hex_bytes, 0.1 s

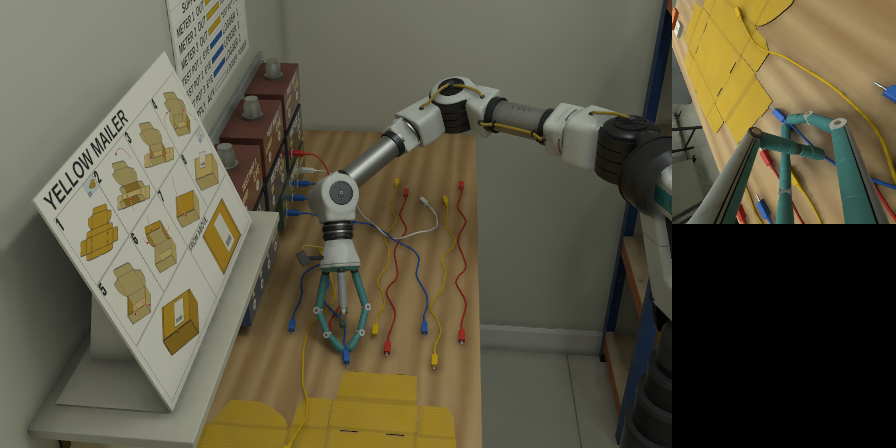R -16 1019 1179, 4 79 -61, -5 61 79, 36, tips 0 53 155, 7 7 198, -7 8 199. Base. Camera 1038, -2 53 85, 100 3 0

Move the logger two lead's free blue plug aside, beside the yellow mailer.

7ED76C704800800800E078008008007D67DD7EC83B7D57E4800800800
